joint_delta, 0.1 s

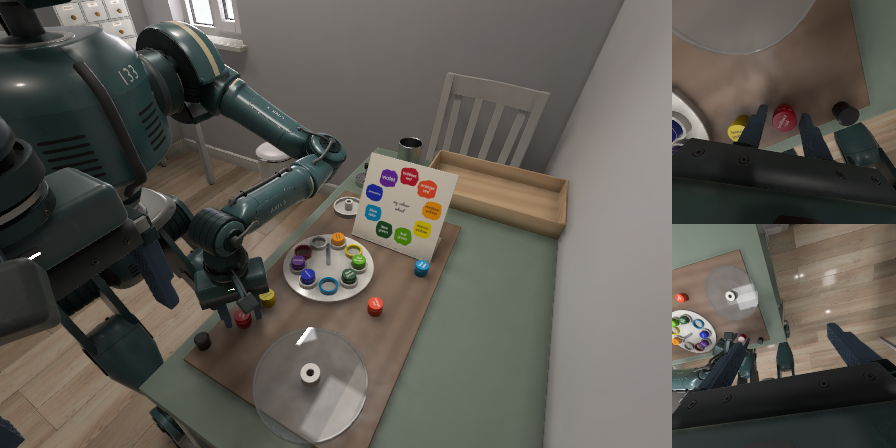R joints 116 47 -91 98 -69 105 -126, 438 -221 338, 0 0 -100, 0 -100 0, 110. L joints 60 15 -85 110 62 -97 52, 322 -10 31, 0 0 -100, -65 -76 0, 43. Torso joints 369. Base. Camera 653 -244 566, -38 67 -64, 87 49 0

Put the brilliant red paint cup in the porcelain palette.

L500500500500500500500482 B500500500
